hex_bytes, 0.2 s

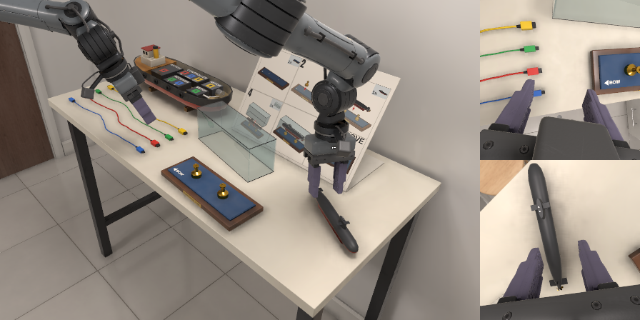R 199 547 686, 3 98 -17, -97 -1 -25, 47. L -238 502 934, 40 91 13, 45 -8 -89, 66. Base. Camera 636, 1 57 82, 100 -2 0

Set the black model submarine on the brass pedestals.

83D75C8828188188087F08008008008008008004BA800800800
